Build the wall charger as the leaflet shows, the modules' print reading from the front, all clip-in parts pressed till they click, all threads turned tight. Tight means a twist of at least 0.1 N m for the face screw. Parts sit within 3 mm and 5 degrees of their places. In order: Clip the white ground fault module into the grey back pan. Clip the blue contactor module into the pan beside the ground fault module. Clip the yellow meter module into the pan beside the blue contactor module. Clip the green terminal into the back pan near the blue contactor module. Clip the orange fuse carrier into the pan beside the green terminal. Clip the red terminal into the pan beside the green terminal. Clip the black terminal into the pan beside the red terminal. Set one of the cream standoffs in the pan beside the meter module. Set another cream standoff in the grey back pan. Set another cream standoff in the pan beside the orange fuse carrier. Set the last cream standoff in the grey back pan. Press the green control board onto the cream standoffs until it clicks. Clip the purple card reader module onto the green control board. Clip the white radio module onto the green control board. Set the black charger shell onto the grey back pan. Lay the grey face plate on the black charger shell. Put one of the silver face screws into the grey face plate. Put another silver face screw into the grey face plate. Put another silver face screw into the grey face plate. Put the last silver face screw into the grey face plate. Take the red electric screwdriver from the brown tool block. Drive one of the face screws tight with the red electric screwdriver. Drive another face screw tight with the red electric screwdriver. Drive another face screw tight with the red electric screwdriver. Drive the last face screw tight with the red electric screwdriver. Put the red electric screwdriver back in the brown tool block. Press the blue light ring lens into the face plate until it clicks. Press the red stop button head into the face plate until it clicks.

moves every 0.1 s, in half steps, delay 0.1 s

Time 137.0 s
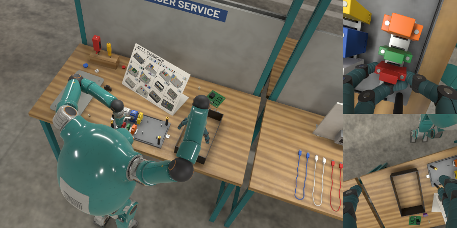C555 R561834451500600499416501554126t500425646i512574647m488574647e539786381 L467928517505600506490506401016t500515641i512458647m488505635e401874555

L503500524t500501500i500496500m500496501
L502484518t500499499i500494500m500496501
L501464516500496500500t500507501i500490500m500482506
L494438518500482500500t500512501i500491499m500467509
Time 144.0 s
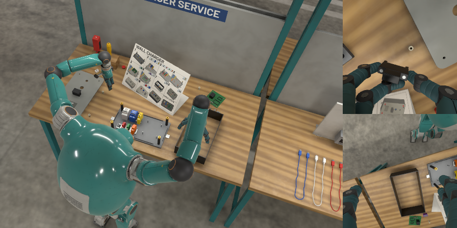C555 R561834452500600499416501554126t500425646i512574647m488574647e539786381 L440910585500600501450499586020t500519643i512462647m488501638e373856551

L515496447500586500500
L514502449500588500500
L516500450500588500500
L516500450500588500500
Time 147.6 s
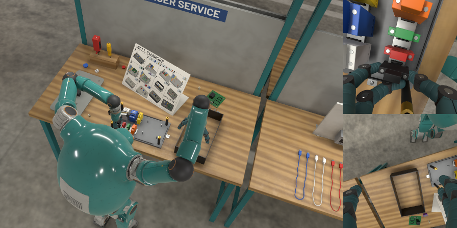C555 R561834452500600499416501554126t500425646i512574647m488574647e539786381 L460925520502600504489505401020t500520644i512463647m488502637e394870555

L500510500
L500510500
L500510500
L500508500
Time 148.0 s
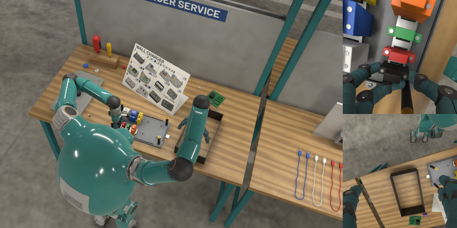C555 R561834452500600499416501554126t500425646i512574647m488574647e539786381 L460927520502600504489505401020t500520644i512463647m488502637e394871554

L500508500
L500500500
L500500500500500500500
hold
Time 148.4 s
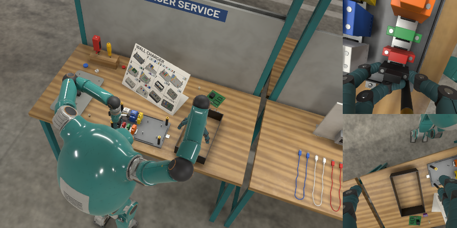C555 R561834452500600499416501554126t500425646i512574647m488574647e539786381 L460927520502600505489505401020t500520644i512463647m488502637e394872554

hold
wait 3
L500504500
L500508500
L500512500
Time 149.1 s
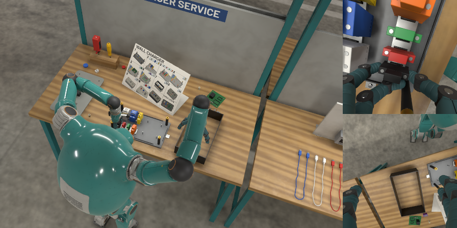C555 R561834452500600499416501554126t500425646i512574647m488574647e539786381 L460927520502600505489505401020t500520644i512463647m488502637e394872554

L500516500t500474489i500549480m500501500
L500520500
L499524502t500467481i500544486
L499526502
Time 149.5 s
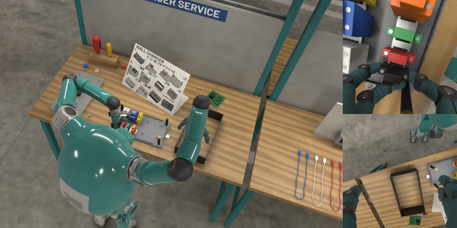C555 R561834451500600499416501554126t500425646i512574647m488574647e539786381 L460927520503600506489506401020t500520644i512463647m488503637e394872554

L500500503500500500500
R502500504 L501498506499500502500t500470483
hold
hold
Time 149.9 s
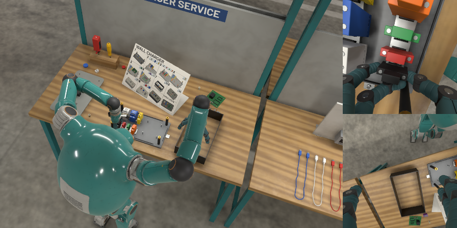C555 R561834452500600499416501554126t500425646i512574647m488574647e540786381 L460928520503600505488505401019t500517642i512461647m488503637e394872554

hold
hold
L503500510t500473486i500542488
L504502515t500487495i500520497
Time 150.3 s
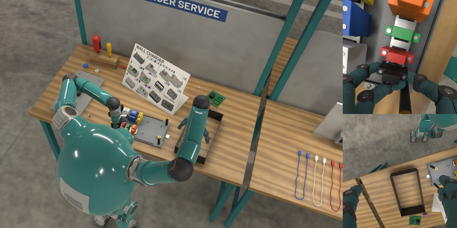C555 R561834452500600499416501554126t500425646i512574647m488574647e539786381 L460928520503600505488505401019t500517642i512461647m488503637e394872554

L503502520t500500499i500499500
L504500522t500500499i500497500m500498500
L503490520t500500499i500495500m500496500
L502474514t500498499i500494500m500495501
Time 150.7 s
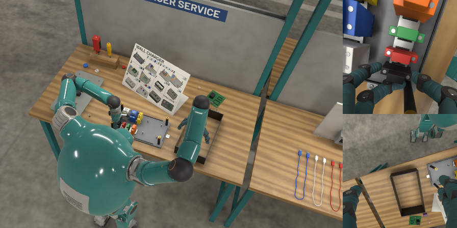C555 R561834451500600499416501554126t500425646i512574647m488574647e539786381 L460927522502600504488504401027t500526644i512461647m488502637e393871554

L503458510t500505500i500491500m500480506
L503450507t500506500i500490499m500472508
L500462503t500508501i500495499m500472507
L499476502i500501499m500480504
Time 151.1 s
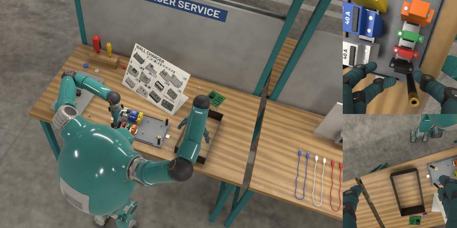C555 R561834452500600499416501555126t500425646i512574647m488574647e539786381 L460919523503600505489505401048t500532644i512452647m488482643e393867555

L499488502t500503501i500505500m500489502
L500496500i500507500m500494501
Li500507500
Li500507500
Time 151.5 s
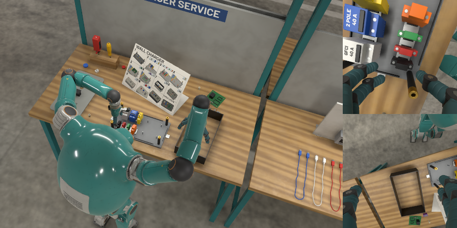C555 R561834452500600499416501554126t500425646i512574647m488574647e539786381 L460916523503600505489505401057t500536645i512457647m488467646e394865556

L500496500t500496500i500503500m500504500
L500480500500498500500t500488500i500510500m500512500
L495466507500496500500t500488500i500512500
L476466534499484502500t500488500i500512500m500512500
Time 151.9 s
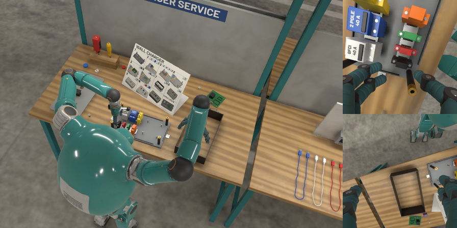C555 R561834452500600499416501554126t500425646i512574647m488574647e539786381 L460913523503600505490505401044t500530646i512464647m488472646e394864556

L454476561499470502500t500495500i500512500m500505500
L438498574497460500500t500495500i500511500m500505500
L428516574497452500500t500491497i500507498m500507498
L417524559496448502500t500497500i500503500m500502500
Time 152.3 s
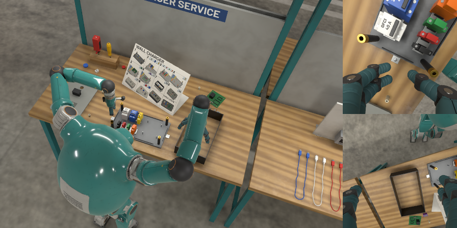C555 R561834452500600499416501554126t500425646i512574647m488574647e539786381 L449910536501600504514503401025t500521645i512478647m488481646e380857553

L409524538497446500500t500493498i500506499m500505499
L400526513497448500500t500485494i500514496m500512496
L399526494497452500500t500499500i500501500m500501500
L409526487497460500500t500507502m500495501
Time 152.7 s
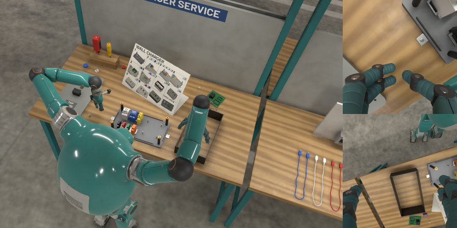C555 R561834452500600499416501554126t500425646i512574647m488574647e540786381 L428916542499600501552501414004t500509642i512488644m488489644e357849542

L426526487498472499500t500511504m500492503
L457528491498484499500
L485526497i500499501
L497516500
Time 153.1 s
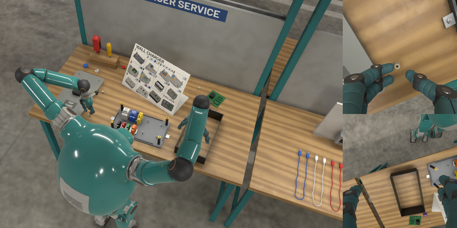C555 R561834452500600499416501554126t500425646i512574647m488574647e539786381 L415922540500600500567500425019t500518645i512482646m488483647e346836530

R500500500 L500506500
hold
hold
L498512499
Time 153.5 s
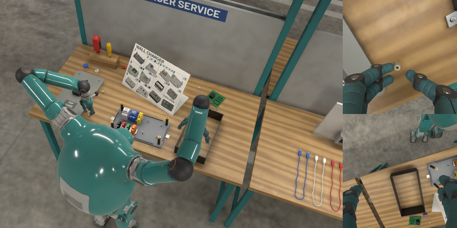C555 R561834452500600499416501554126t500425646i512574647m488574647e539786381 L415923540500600500566500425020t500519645i512482647m488482647e346837531

L496524499500498500500
L497534500
L500538500
L501532498
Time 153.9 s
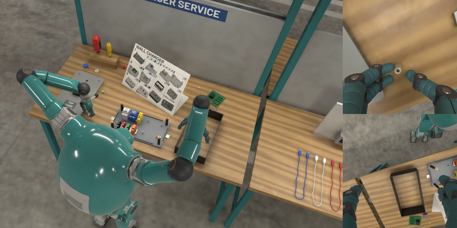C555 R561834452500600499416501554126t500425646i512574647m488574647e539786381 L414929540500600500567500426020t500519645i512482647m488482647e346840531

L500520500
hold
L500502500
hold
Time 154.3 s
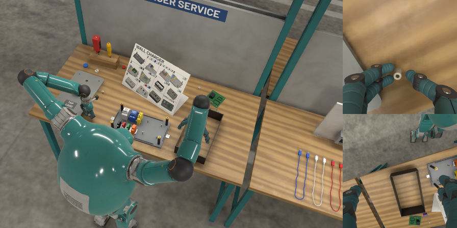C555 R561834452500600499416501554126t500425646i512574647m488574647e539786381 L414933540500600500567500426020t500519645i512482647m488482647e346844532

hold
Lt500496500i500505500m500504500
Lm500505500
Lt500496500i500506500m500505500
Lt500496500i500506500m500505500
Lt500496500i500506500m500505500
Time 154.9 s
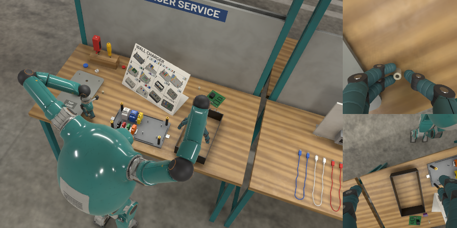C555 R561834452500600499416501554126t500425646i512574647m488574647e539786381 L414933540500600500567500426012t500515645i512486647m488486647e346844532

Lt500496500i500506500m500505500
Lt500496501i500506500m500505500
Lt500501500
Lt500497498i500502498m500503498
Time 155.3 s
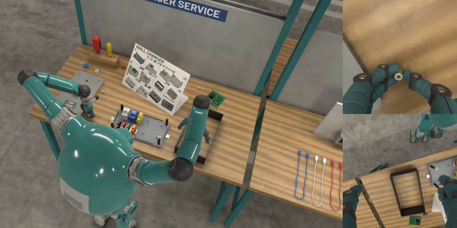C555 R561834452500600499416501554126t500425646i512574647m488574647e539786381 L414933540500600500567500426004t500512646i512492647m488491647e346844532

Lt500493496i500504497m500505497
Lt500490496i500504497m500505497
hold
L500498500t500493497m500507497
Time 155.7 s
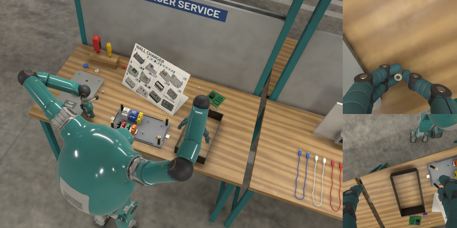C555 R561834452500600499416501554126t500425646i512574647m488574647e539786381 L414933540500600500567500426000t500510645i512495646m488491646e346844532

L498482499i500503499m500508497
L500460500500502500500
L502432501500506500500
L506412499500508500500
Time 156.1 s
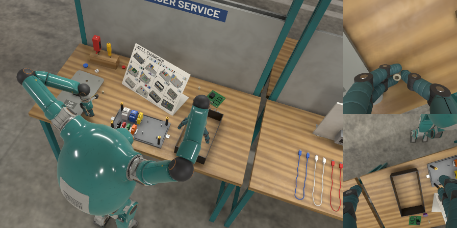C555 R561834452500600499416501554126t500425646i512574647m488574647e539786381 L414928540500600500567500425000t500509644i512495646m488491647e346841531

L525406496500510500500
L548414495500512500500
L573440493499514502500e548548561
L593466490499514502500
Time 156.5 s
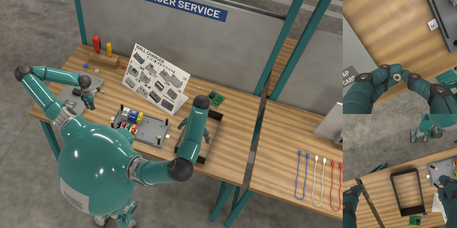C555 R561834452500600499416501554126t500425646i512574647m488574647e539786381 L420909539500600501561500421000t500509644i512495646m488491647e347834531

L605486491500514500500
L607498488500516500500
L607500488500516500500
L607498488500516500500m500509496
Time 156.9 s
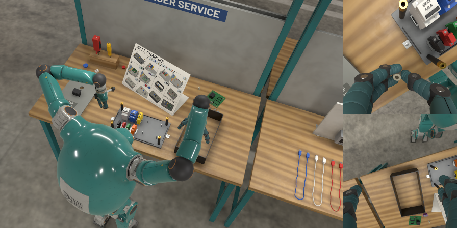C555 R561834452500600499416501554126t500425646i512574647m488574647e539785381 L442904537500600500551500414000t500509644i512495646m488491647e368851549

L607500488501518498500
L606500489501518498500
L606500489500516500500
L604500488500516500500e610502504
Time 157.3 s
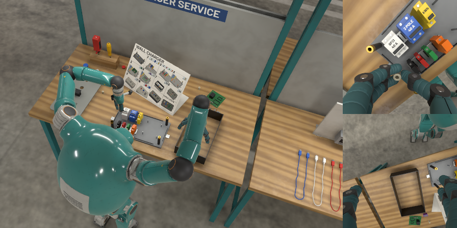C555 R561834452500600499416501554126t500425646i512574647m488574647e539785381 L465904535500600500540500408000t500509644i512495646m488491646e396858557

L607502488501516498500e604478498
L606504489501514498500e599478492
L601514489501512498500i500502500
L591534489500512497500
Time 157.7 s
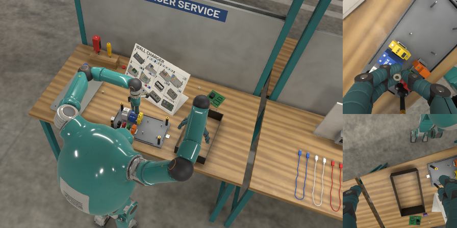C555 R561834452500600499416501554126t500425646i512574647m488574647e539786381 L489904533499600500529501404000t500509644i512495645m488491646e420856556

L569552493500510497500
L540562496501506498500
L518554498501504498500
L504534501
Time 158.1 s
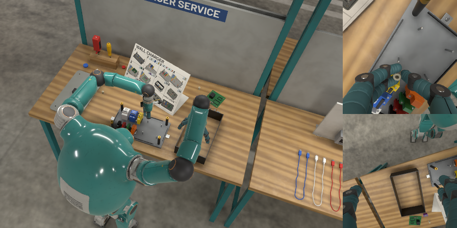C555 R561834452500600499416501554126t500425646i512574647m488574647e539786381 L504915531499600500522501402000t500509644i512495646m488491646e434861552

L500516500
hold
hold
hold
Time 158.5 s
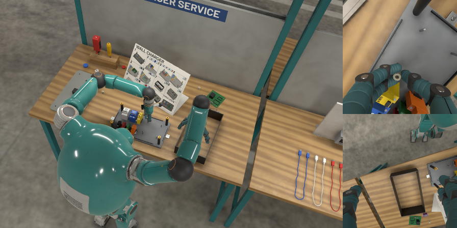C555 R561834452500600499416501554126t500425646i512574647m488574647e539786381 L505920531500600501521501402000t500509644i512495646m488491646e434863551

L499502502
L500504500500500503500
L502506501499500504500
L502506501499500504500
L502506501499500504500
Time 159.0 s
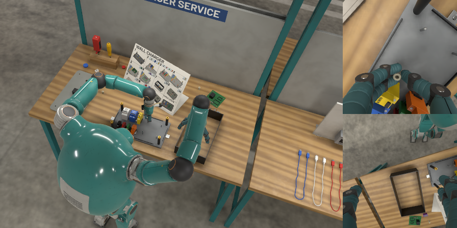C555 R561834452500600499416501554126t500425646i512574647m488574647e539786381 L505920531498600501521501402000t500509644i512495646m488491646e435864551

L503506500499500504500
L500506500499500504500
L500508500
L500510500
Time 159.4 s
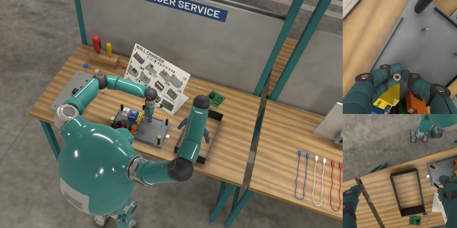C555 R561834452500600499416501554126t500425646i512574647m488574647e539786381 L505922531495600500521501402000t500509644i512495646m488491646e436864550

L500512500
L500512500t500496498i500501499
L500512500t500497499i500499500m500507497
L501512498
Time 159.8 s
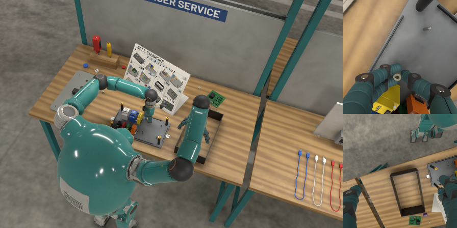C555 R561834452500600499416501554126t500425646i512574647m488574647e539786381 L505924531495600500521501402000t500509644i512495646m488491646e436865550

L500512497
L500510500
L500510500
L500510500
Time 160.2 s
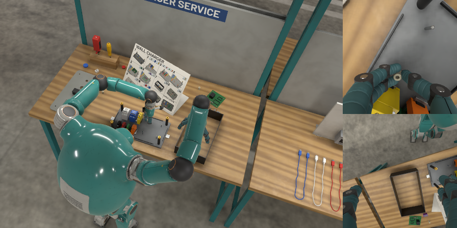C555 R561834452500600499416501554126t500425646i512574647m488574647e539786381 L505927531495600500521501402000t500510645i512494646m488491646e436866550

L500512500
L500512500
L500510500
L500508500
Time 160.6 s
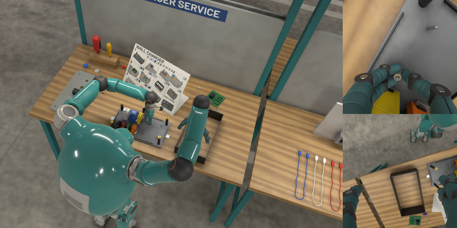C555 R561834452500600499416501554126t500425646i512574647m488574647e539786381 L505929531495600500521501402000t500510645i512494646m488491646e436868550

hold
hold
hold
Lt500498499m500504499
Lt500501500m500501500
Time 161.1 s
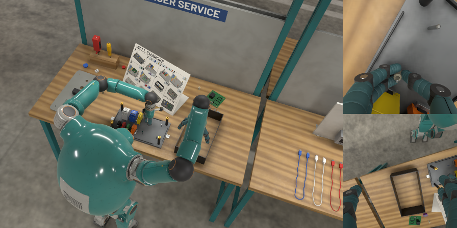C555 R561834452500600499416501554126t500425646i512574647m488574647e539786381 L505930531495600500521501402000t500510645i512494646m488491646e436868549

Lt500502500i500498500m500498500
Lt500503500i500497500m500497500
Lt500504500i500495500m500496500
Lt500507500i500488500m500492500
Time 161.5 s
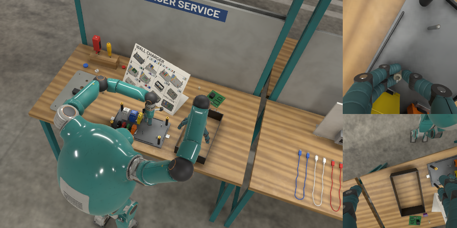C555 R561834452500600499416501554126t500425646i512574647m488574647e539786381 L505930531495600500521501402003t500512645i512494646m488490647e436868549

Li500487501m500492500
Li500488501m500493500
Lt500502501i500496501m500498500
hold
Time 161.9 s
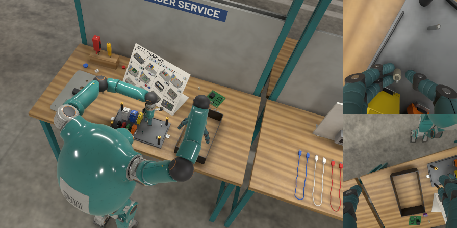C555 R561834452500600499416501554126t500425646i512574647m488574647e539786381 L505930531495600500521501402020t500518645i512481646m488482647e436868549

Li500502500
L499500502
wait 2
L499490502
L499474502
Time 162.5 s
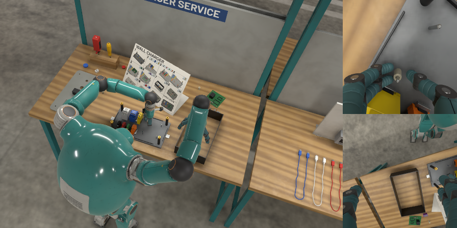C555 R561834452500600499416501554126t500425646i512574647m488574647e539786381 L505930531495600500521501402021t500519646i512482647m488482647e436868550

L500448503
L500422503500498500500
L498422523500494500500
L493448561500490500500
